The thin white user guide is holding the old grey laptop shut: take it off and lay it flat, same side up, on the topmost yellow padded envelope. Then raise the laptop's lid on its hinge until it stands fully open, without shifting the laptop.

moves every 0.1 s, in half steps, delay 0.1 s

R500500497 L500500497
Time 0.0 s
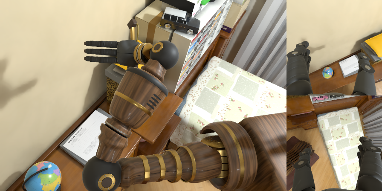C551 R707681453488590542570478568126t500425645i523574647m500574647r477574647e781657382 L489637406432550554573543553126t500576645i523426647m500426647r477426647e495650309

R500494497e497444476 L498492499e490518517
R495480497e498456489 L495482497e496490509
R494462498e500458497 L493468495e500464500
R496454499e499442492 L498456499e508440486
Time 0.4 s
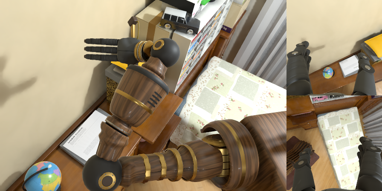C551 R707675453489590542570477568126t500425645i523574647m500574647r477574647e781646379 L488631406432550554573542553126t500576645i523426647m500426647r477426647e494649311

R501456498e497440493 L503454500e506440487
R504464498e501472506 L504460498e491478516
R500476500e503492510 L503476500e488498521
R496492502e500496503 Le496500509
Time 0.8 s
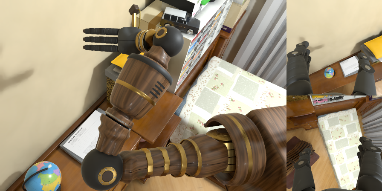C551 R708669453488590542570478568126t500425645i523574647m500574647r477574647e781638379 L490624406432550554573543553126t500576645i523426647m500426647r477426647e493642312

Re500498497
hold
hold
hold
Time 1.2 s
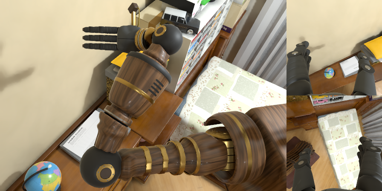C551 R707669453489590542570477568126t500425645i523574647m500574647r477574647e781637379 L489624406432550554573543553126t500576645i523426647m500426647r477426647e494641311

Lt500495502i500502501m500502501r500502501
Lt500469510i500512505m500512505r500512505
Lt500435509i500534510m500534510r500534510
R498498496 Lt500408495i500557508m500557508r500557508
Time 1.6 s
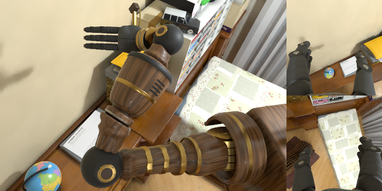C551 R707669454488590542570478568126t500425645i523574647m500574647r477574647e781638379 L489624407432550554573543553079t500541655i523444654m500444654r477444654e494641311

R501498491 Lt500407477i500555504m500555504r500555504
L500498490t500434474i500537500m500537500r500537500
Lt500463479
Lt500479486m500516498
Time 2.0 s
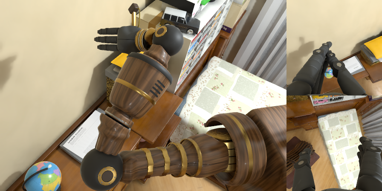C551 R708668452489590542570477568126t500425645i523574647m500574647r477574647e781639380 L489624406432550554573543553000t500481644i523489656m500470658r477489656e494640310

Lt500482487
L496508502500498497500t500483487m500520498
L496512499503496492500t500483486m500516499
L493518500505494486500t500483486m500519498
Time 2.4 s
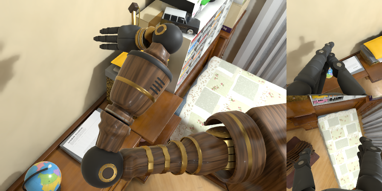C551 R707669453489590542570477568126t500425645i523574647m500574647r477574647e781638379 L489626407433551553574540554000t500481644i523491656m500469658r477491656e494640311

L491528509507490480500t500483485m500519498
L486542520509486474500t500482484
L484552526510482468500t500483484m500517499e494508515
R498500499 L479562527511476461500t500482483e504484498
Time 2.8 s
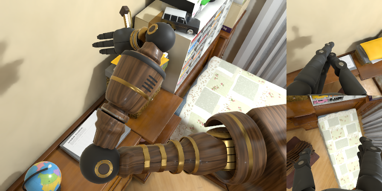C551 R707669454488590542570478568126t500425645i523574647m500574647r477574647e780636378 L486634412438561550574522564000t500481643i523491656m500470658r477491656e492644315

R501496491 L476570527514472453500t500483483m500513499e505470496
R503498492e504534515 L477578535516470447500t500487486m500517499e504472501
Re503532517 L475584541516466447500e501480508
L476588544517464446500t500487486m500516499e494498518
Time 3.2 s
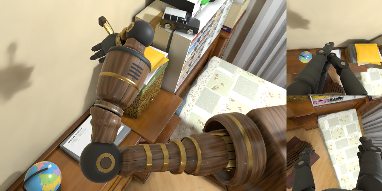C551 R708668452488590542570477568126t500425645i523574647m500574647r477574647e781641381 L481652419453577544559490580000t500482641i523491656m500470658r477491656e493638315

Re500498500 L474592543515462444500t500487486m500515499e493512520
Re501510506 L473592535515462444500t500486485m500507500e490524520
L474590530517460446500t500486485m500513499e489536522
L479590529516460447500t500485485m500507500e491544516
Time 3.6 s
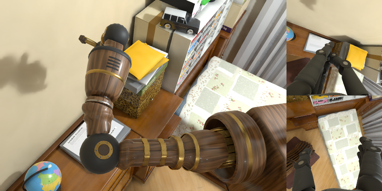C551 R707669453489590542570478568126t500425645i523574647m500574647r477574647e781638379 L477672428476587543522462590000t500483641i523491656m500471658r477491656e491643320

Re500506503 L483590527516460447500t500484485m500513499e491554516
R501500498 L486592530516458447500t500484486m500507500
L490594532516458450500e496540509
L491594530516458450500t500484486m500507500e500492503
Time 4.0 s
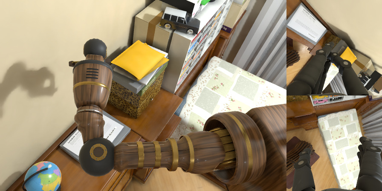C551 R707669453489590542570477568126t500425645i523574647m500574647r477574647e781640380 L474693435497588548476453585000t500484641i523491656m500472658r477491656e490654323

L493592524516458450500t500484487e499474504
L492590519518458451500m500506499e498494506
L491592513518456451500m500512499e498518503
L493592507518456451500t500487489m500513499e500534497
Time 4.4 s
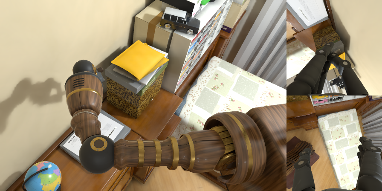C551 R708669453488590542570478568126t500425645i523574647m500574647r477574647e781642381 L473713440512579560434461564000t500481639i523491656m500470658r477491656e490653323

L494590501516456453500m500512499e502568487
L496590499516454453500t500489490m500511499
L499590494516452453500t500487489
L500584486518452454500m500512498
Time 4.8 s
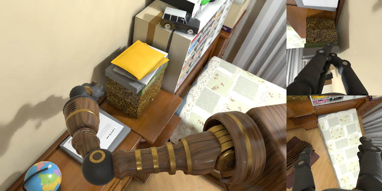C551 R707669453489590542570478568126t500425645i523574647m500574647r477574647e781642381 L472733440515566574406486532000t500481639i523491656m500470658r477491656e492671319

R501498496 L500582483517452456500t500486489
L501580481517452456500t500488490
L502580480516452457500m500514498
L502578477514450456500t500490491m500513499
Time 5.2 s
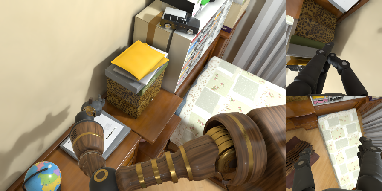C551 R707669453489590542570478568126t500425645i523574647m500574647r477574647e781639380 L472753436504551586403522491000t500479638i523491656m500470657r477491656e497686313

L504574473514448456500m500516498
L506570470515448459500t500491491m500513500
L509566470515448459500t500489490m500516499
L510564468515448459500t500491491m500513500
